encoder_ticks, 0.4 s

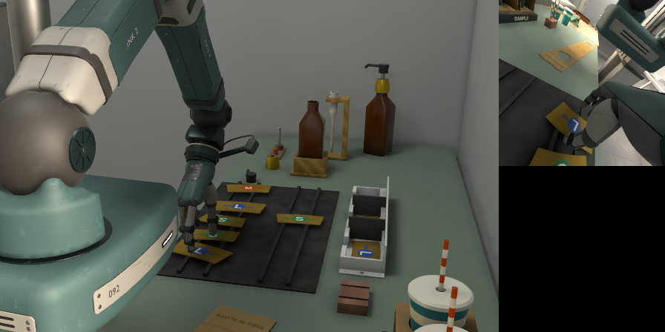R joints -91 53 91 74 -168, 78 414 40, 13 -2 -99, -16 -99 0, 41, tips 15 9 124, 15 85 125, 6 43 74. Torso joints 647. Base. Camera 457 -524 526, -28 90 -33, 96 29 0
1017,2654,3081,2886,137,41,15,9,124,15,85,125,6,43,74,647,0,0,2048

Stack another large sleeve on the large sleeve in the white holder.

1018,2683,3068,2870,137,41,15,9,124,15,86,125,6,43,74,647,0,0,2048
